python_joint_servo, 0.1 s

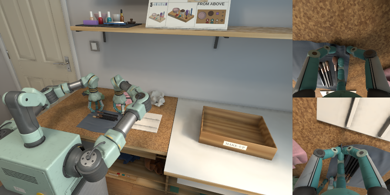R joints 106 19 -97 75 -113 110 35, 579 -98 28, 5 0 -100, -97 26 -5, 0, tips 0 -8 144, 5 5 142, -4 1 141. L joints 95 18 -80 72 -135 128 37, 582 98 15, 0 0 -100, 88 47 0, 32, tips 0 25 147, 20 -12 146, -20 -12 146. Torso joints 129. Base. Camera -306 -514 666, 85 22 -47, 26 -97 1
right.servo_j([1.854, 0.337, -1.698, 1.316, -1.969, 1.921, 0.603])
right.gripper.move(0.000)
right.move_thumb(0.000, -0.008, 0.144)
right.move_index(0.005, 0.005, 0.142)
right.move_middle(-0.004, 0.001, 0.141)
left.servo_j([1.667, 0.314, -1.399, 1.251, -2.349, 2.237, 0.637])
left.gripper.move(0.032)
left.move_thumb(0.000, 0.025, 0.147)
left.move_index(0.020, -0.012, 0.146)
left.move_middle(-0.020, -0.012, 0.146)
torso.move(0.129)
base.move(0.000, 0.000, 0.000)

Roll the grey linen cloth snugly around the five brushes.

right.servo_j([1.854, 0.336, -1.698, 1.314, -1.969, 1.921, 0.601])
right.gripper.move(0.018)
right.move_thumb(0.000, 0.011, 0.131)
right.move_index(-0.017, -0.010, 0.123)
right.move_middle(0.016, -0.009, 0.125)
left.servo_j([1.662, 0.310, -1.401, 1.246, -2.349, 2.234, 0.638])
left.gripper.move(0.023)
left.move_thumb(0.000, 0.019, 0.145)
left.move_index(0.014, -0.008, 0.144)
left.move_middle(-0.014, -0.008, 0.144)
